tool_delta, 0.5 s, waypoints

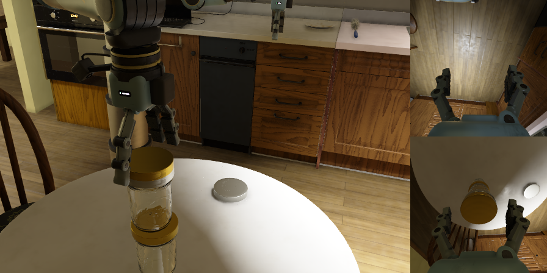R -87 305 495, 2 100 0, 38 0 92, 104. L 260 340 1425, 0 100 0, 22 0 98, 104. Camera 527, 0 47 88, 100 -1 0

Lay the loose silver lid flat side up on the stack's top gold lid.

R475555464500501500500 L500500501
